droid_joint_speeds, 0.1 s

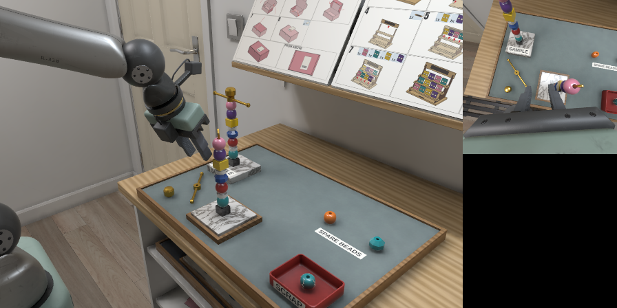R joints -13 -12 -38 119 9 48 -46, 421 -156 171, 45 6 -89, 25 -97 6, 34. Torso joints 376. Camera 30 -779 525, 54 71 -44, 78 -62 -4

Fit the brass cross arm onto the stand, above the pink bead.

[-0.16, 0.44, 0.10, -0.15, -0.05, 0.23, -0.16, 0.69, 0.000]
